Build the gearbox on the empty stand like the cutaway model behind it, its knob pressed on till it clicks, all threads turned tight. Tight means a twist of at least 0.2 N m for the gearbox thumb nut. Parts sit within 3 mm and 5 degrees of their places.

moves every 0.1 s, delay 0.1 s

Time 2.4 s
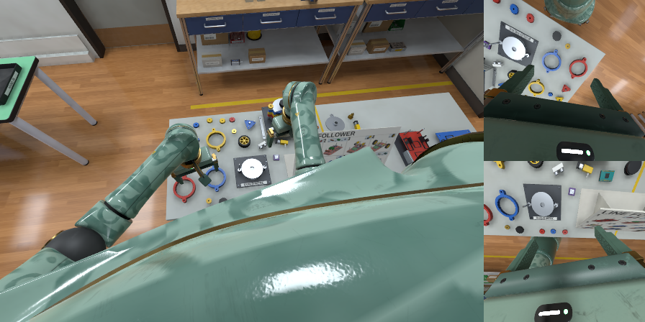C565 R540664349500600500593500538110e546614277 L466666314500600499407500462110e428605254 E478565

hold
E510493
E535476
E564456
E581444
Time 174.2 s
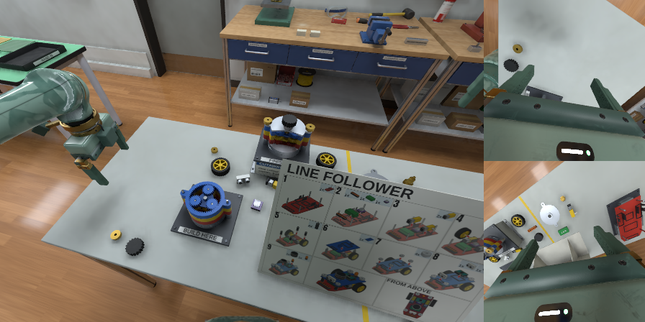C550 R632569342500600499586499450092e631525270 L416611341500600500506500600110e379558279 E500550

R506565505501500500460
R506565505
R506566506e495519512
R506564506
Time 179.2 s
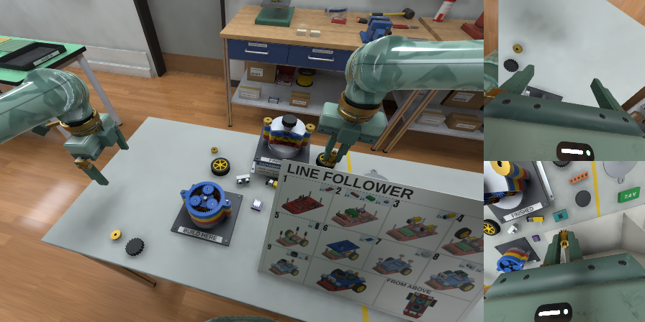C550 R552594335500600500594500467015e610523295 L416611341500600500506500600110e379558279 E500550

R434493489500496500500
R434494489500496501500
R434494488500496501500
R434494489500497501500
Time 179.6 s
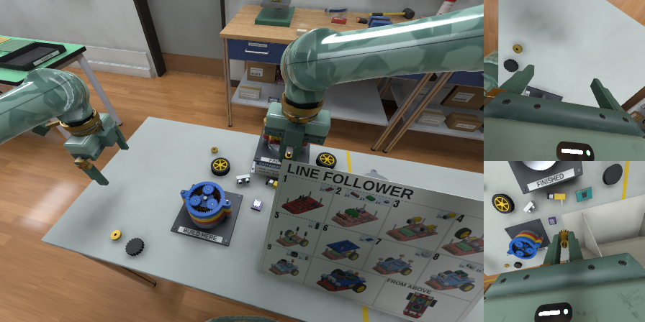C550 R528591331501600500596499472015e589518305 L416611341500600500506500600110e379558279 E500550

R433494489501496501500
R434496489501496501500
R436501489500496501500
R445518491500497501500
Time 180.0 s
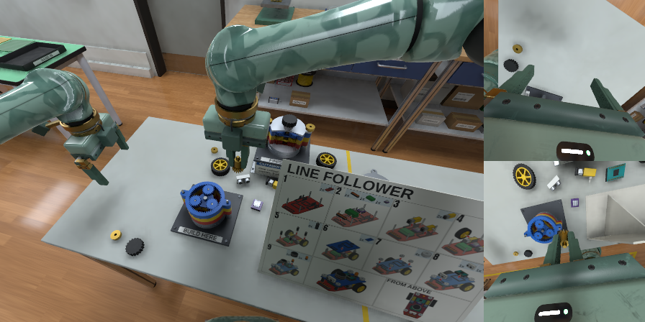C550 R496589326500600500598500478015e564516309 L416611341500600500506500600110e379558279 E500550

R457537493501497501500
R475552496
R492555499
R499545500500500501500
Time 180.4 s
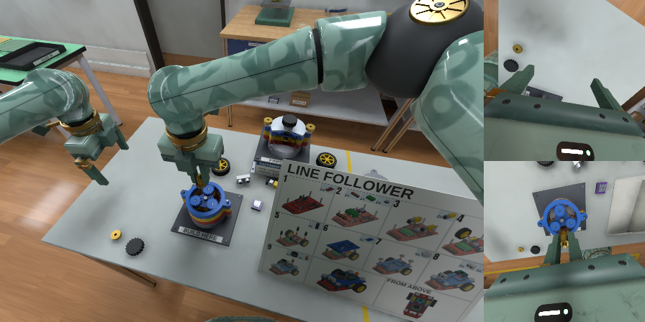C550 R478602323501600500598499482015e546526310 L416611341500600500506500600110e380558279 E500550

R501529500
R501514500
R501505500
hold
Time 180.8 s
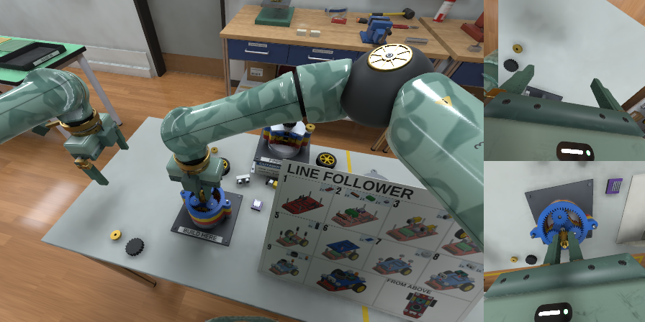C550 R477616323500600500598500482015e544536311 L416611341500600500506500600110e379558279 E500550

hold
hold
R500499501
R500499503
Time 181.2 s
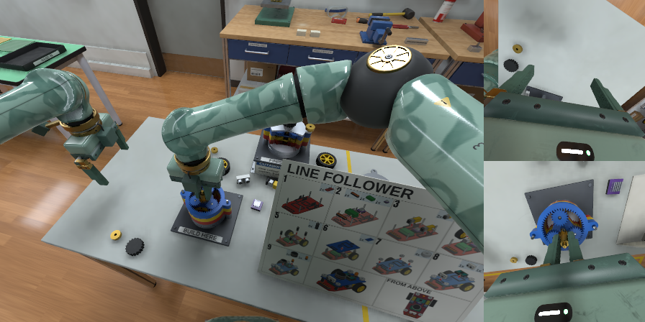C550 R477617323500600500598500482015e544536311 L416611341500600500506500600110e379558279 E500550

R500500504
R500502503
R500503501
R500504500
